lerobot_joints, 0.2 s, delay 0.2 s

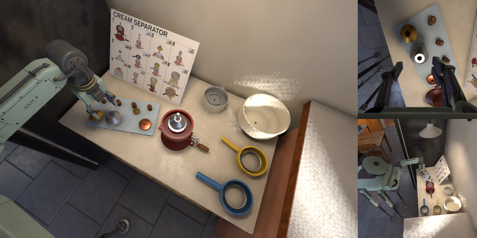R joints -97 103 79 96 -105 -99 88, 571 374 136, 0 0 -100, 100 0 0, 69. Torso joints 569. Base. Camera 473 -26 690, 38 23 -90, 58 -81 4
{"j1.pos": -97.1, "j2.pos": 103.2, "j3.pos": 79.2, "j4.pos": 96.2, "j5.pos": -104.8, "j6.pos": -99.3, "j7.pos": 88.3, "grip.pos": 57, "t1.pos": 569.4, "forward.pos": 0.0, "left.pos": 0.0, "turn_left.pos": 0.0}

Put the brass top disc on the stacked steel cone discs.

{"j1.pos": -100.6, "j2.pos": 99.7, "j3.pos": 82.9, "j4.pos": 91.0, "j5.pos": -99.8, "j6.pos": -97.1, "j7.pos": 98.2, "grip.pos": 57, "t1.pos": 569.0, "forward.pos": -0.2, "left.pos": 0.0, "turn_left.pos": 0.0}
